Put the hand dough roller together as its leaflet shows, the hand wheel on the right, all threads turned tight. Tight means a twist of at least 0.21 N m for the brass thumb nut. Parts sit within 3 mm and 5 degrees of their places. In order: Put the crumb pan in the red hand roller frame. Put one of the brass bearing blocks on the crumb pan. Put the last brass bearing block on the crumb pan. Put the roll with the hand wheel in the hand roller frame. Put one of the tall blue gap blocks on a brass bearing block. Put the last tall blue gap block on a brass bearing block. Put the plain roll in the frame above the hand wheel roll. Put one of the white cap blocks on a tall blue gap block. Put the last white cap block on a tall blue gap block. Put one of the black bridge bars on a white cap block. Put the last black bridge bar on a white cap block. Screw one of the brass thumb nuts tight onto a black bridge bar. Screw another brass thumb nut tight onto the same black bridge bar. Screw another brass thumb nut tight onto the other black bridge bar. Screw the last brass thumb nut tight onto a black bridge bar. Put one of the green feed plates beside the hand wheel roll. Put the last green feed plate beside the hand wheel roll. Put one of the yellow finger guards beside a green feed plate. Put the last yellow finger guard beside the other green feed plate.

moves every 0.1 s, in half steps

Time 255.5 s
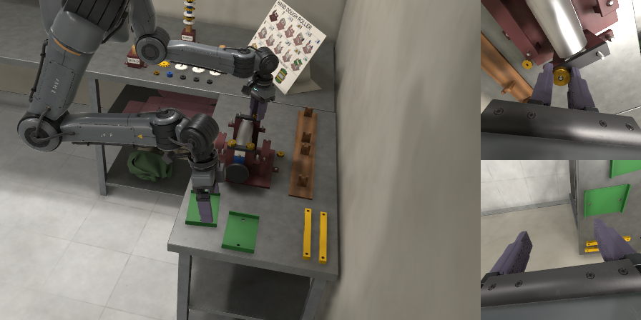C539 R504710464517598498510500600094e406668476 L539733602500600500442500582025e450672598

L502498502500612500500
L502498502500612500500
L502498502500612500500
L502498502498612500500
L502498502498612500500
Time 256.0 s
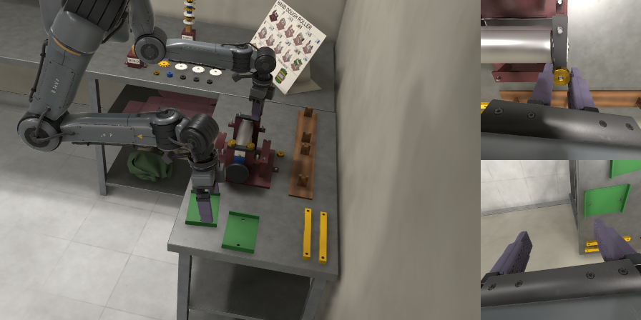C539 R504710464517598498510500600094e406668476 L539733602500600501533499594025e449673599

L502498500500612500500
L502498500500612500500
L502498500500612500500
L502500500500610500500
L502500500500610500500
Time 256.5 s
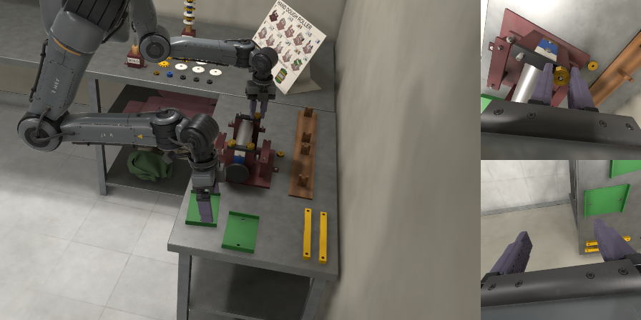C539 R504710464517598498510500600094e406668476 L540733602500600500600500506025e452672601

L502498500500610500500
L502498500500610500500
L502498500500610500500
L502498498500610500500
L500498500500610500500e525488519
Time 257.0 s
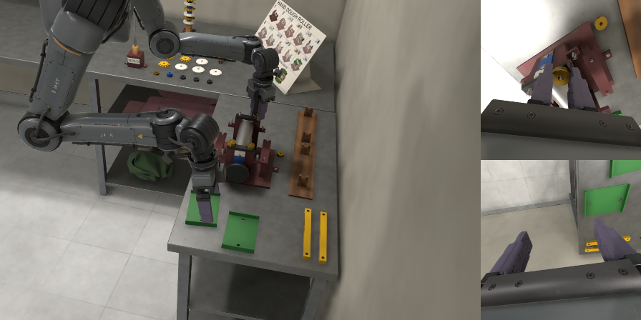C539 R504710464517598498510500600094e406668476 L540733602500600500555500416025e459669605

L500498500500602500511e514492511
L500498500500564500500
L500498500500522500500
hold
hold
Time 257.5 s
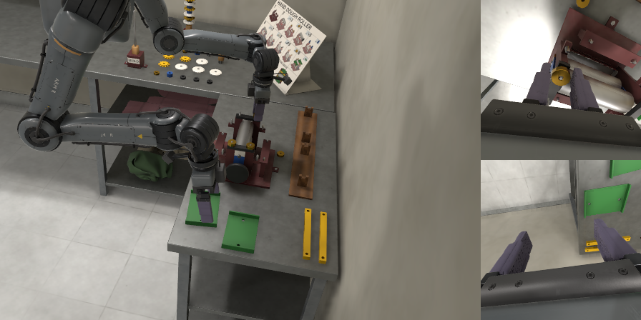C539 R504710464517598498510500600094e406668476 L540733602500600500508500400036e461668607

hold
L500502500500492500500
L500502500500452500500
L500500500500410500500
L498500500500392500500
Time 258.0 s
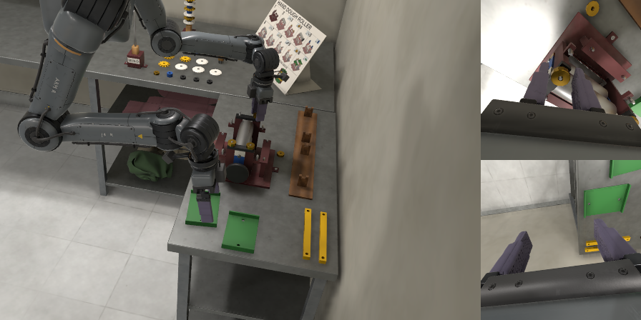C539 R504710464517598498510500600094e406668476 L540733602500600500532500405036e459669605

L500500502502388500500
L500500502502388500500
L498500500500388500500
L498500500500390500500
L500500500502390500500
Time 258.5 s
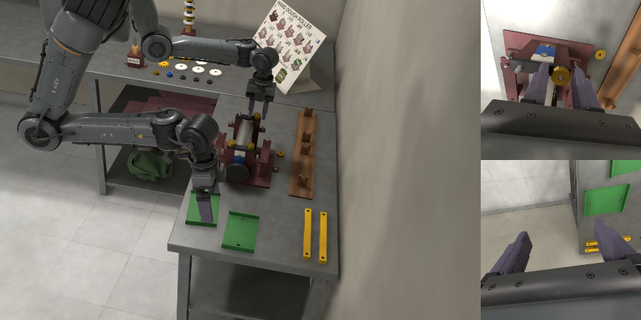C539 R504710464517598498510500600094e406668476 L540733602499600500600501494036e453672600

L500500500502388498500
L500500500502388498500
L498500502500390500500
L500498500500390500500
L500500500500390500500
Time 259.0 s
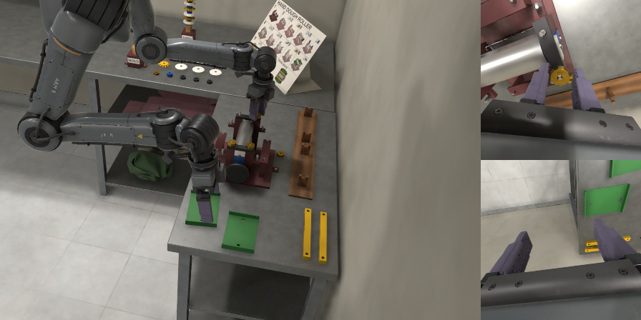C539 R504710464517598498510500600094e406668476 L540733602500600500562500578036e449672599

L500502500502388500500
L500500498502388500500
L500500500500388500500
L500500500500390500500
L500500498502390500500
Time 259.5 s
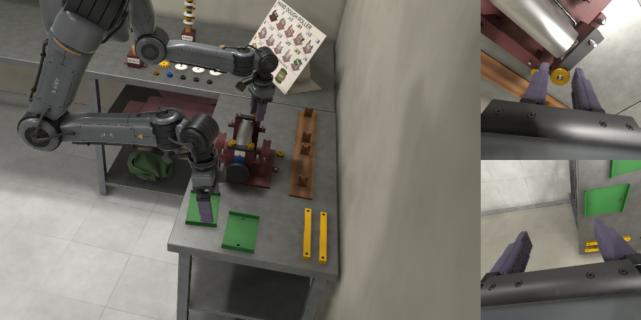C539 R504710464517598498510500600094e406668476 L539733602500600500461500592036e450672598

L502500498502388500500
L502500500500388498500e525492489
L500498500500390498500
L500498498500398500484
L500500500502436502500
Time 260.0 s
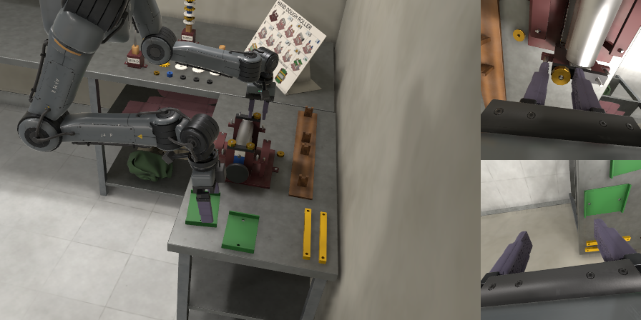C539 R504710464517598498510500600094e406668476 L540733602500600500401500511036e456670595

hold
L500502500500498500500
hold
hold
hold
hold
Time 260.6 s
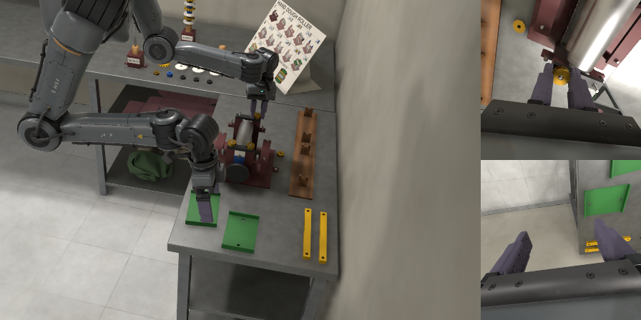C539 R504710464517598498510500600094e406668476 L540733602500600500400500492025e458670595

L500500502500550500500
L500500502500600500500
L500500502500616500500
L500500502500618500500
L500500502500618500500
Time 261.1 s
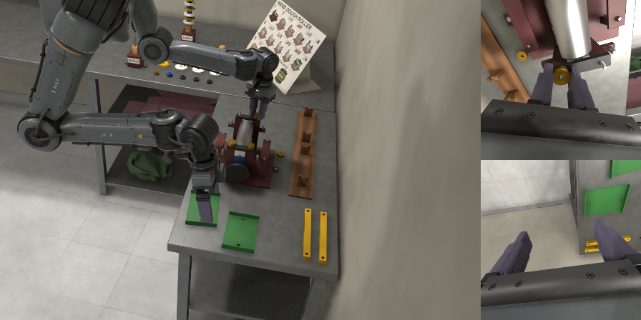C539 R504710464517598498510500600094e406668476 L540733602500600500425500566025e452672598

L500500502500618500500
L502500502500620500500
L502500502500618500500
L502500502500618502500
L502500502500620502500
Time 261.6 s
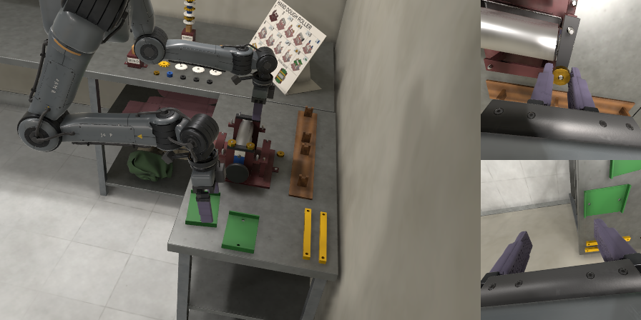C539 R504710464517598498510500600094e406668476 L540733602500600501514499599025e449673599

L502500502500618500500
L502500502498618500500
L502500502498618500500
L502500500500618500500
L502500500500618500500
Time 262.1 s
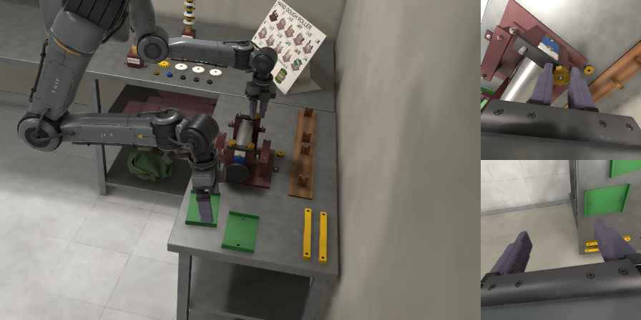C539 R504710464517598498510500600094e406668476 L540733602500600500598500521025e451672600

L502500500500616500500
L502500500500602500500
L502500500500586500500
L502500500500580500500
L502500500500578500500
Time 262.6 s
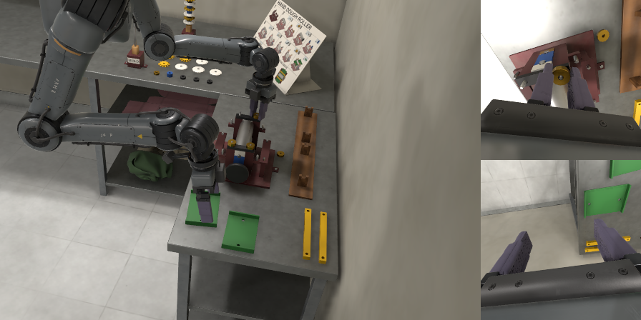C539 R504710464517598498510500600094e406668476 L540733602500600500581500442025e455671603

L502500500500578500500
L502500500500574500500
L500500500500550500500
hold
hold
